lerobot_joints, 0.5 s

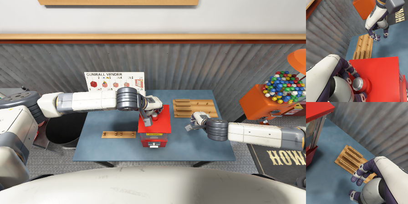R joints 47 63 -95 126 6 -62 90, 399 -229 222, 0 0 -100, 100 0 0, 15, tips 15 32 124, 23 62 126, 6 62 126, -10 40 66, -21 39 60. L joints 61 35 -87 122 42 -59 36, 409 -6 324, -1 0 -100, -57 83 1, 20, tips 15 -22 124, 15 -71 126, 6 -43 74, -10 -40 66, -22 -39 60. Torso joints 945. Base. Head 0 56. Camera 121 1 864, 56 0 -83, 0 -100 0
{"right_j1.pos": 46.8, "right_j2.pos": 63.4, "right_j3.pos": -95.2, "right_j4.pos": 126.0, "right_j5.pos": 6.1, "right_j6.pos": -62.2, "right_j7.pos": 89.8, "right_grip.pos": 16, "right_thumb_x.pos": 14.8, "right_thumb_y.pos": 31.9, "right_thumb_z.pos": 124.4, "right_index_x.pos": 23.5, "right_index_y.pos": 62.2, "right_index_z.pos": 125.6, "right_middle_x.pos": 5.9, "right_middle_y.pos": 62.2, "right_middle_z.pos": 125.7, "right_ring_x.pos": -9.8, "right_ring_y.pos": 40.4, "right_ring_z.pos": 66.2, "right_little_x.pos": -20.9, "right_little_y.pos": 39.1, "right_little_z.pos": 59.8, "left_j1.pos": 61.0, "left_j2.pos": 35.2, "left_j3.pos": -87.1, "left_j4.pos": 121.8, "left_j5.pos": 42.4, "left_j6.pos": -59.3, "left_j7.pos": 35.9, "left_grip.pos": 21, "left_thumb_x.pos": 14.9, "left_thumb_y.pos": -22.4, "left_thumb_z.pos": 124.2, "left_index_x.pos": 15.4, "left_index_y.pos": -71.3, "left_index_z.pos": 125.7, "left_middle_x.pos": 6.0, "left_middle_y.pos": -43.1, "left_middle_z.pos": 74.0, "left_ring_x.pos": -9.8, "left_ring_y.pos": -40.2, "left_ring_z.pos": 65.8, "left_little_x.pos": -21.7, "left_little_y.pos": -39.4, "left_little_z.pos": 59.5, "t1.pos": 944.8, "forward.pos": 0.0, "left.pos": 0.0, "turn_left.pos": 0.0, "pan.pos": -0.1, "tilt.pos": 56.0}

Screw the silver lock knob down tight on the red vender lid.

{"right_j1.pos": 46.9, "right_j2.pos": 63.3, "right_j3.pos": -95.2, "right_j4.pos": 126.0, "right_j5.pos": 6.1, "right_j6.pos": -62.4, "right_j7.pos": 89.8, "right_grip.pos": 15, "right_thumb_x.pos": 14.8, "right_thumb_y.pos": 31.8, "right_thumb_z.pos": 124.4, "right_index_x.pos": 23.5, "right_index_y.pos": 62.2, "right_index_z.pos": 125.6, "right_middle_x.pos": 6.3, "right_middle_y.pos": 61.7, "right_middle_z.pos": 125.2, "right_ring_x.pos": -9.8, "right_ring_y.pos": 40.4, "right_ring_z.pos": 65.9, "right_little_x.pos": -20.6, "right_little_y.pos": 39.1, "right_little_z.pos": 60.0, "left_j1.pos": 58.6, "left_j2.pos": 34.4, "left_j3.pos": -85.5, "left_j4.pos": 123.3, "left_j5.pos": 36.7, "left_j6.pos": -64.3, "left_j7.pos": 43.3, "left_grip.pos": 0, "left_thumb_x.pos": 15.6, "left_thumb_y.pos": -34.9, "left_thumb_z.pos": 122.3, "left_index_x.pos": 16.5, "left_index_y.pos": -56.9, "left_index_z.pos": 122.8, "left_middle_x.pos": 6.0, "left_middle_y.pos": -43.1, "left_middle_z.pos": 72.0, "left_ring_x.pos": -9.8, "left_ring_y.pos": -40.2, "left_ring_z.pos": 63.8, "left_little_x.pos": -20.7, "left_little_y.pos": -39.4, "left_little_z.pos": 57.5, "t1.pos": 944.9, "forward.pos": 0.0, "left.pos": -0.2, "turn_left.pos": 0.0, "pan.pos": -0.2, "tilt.pos": 56.0}
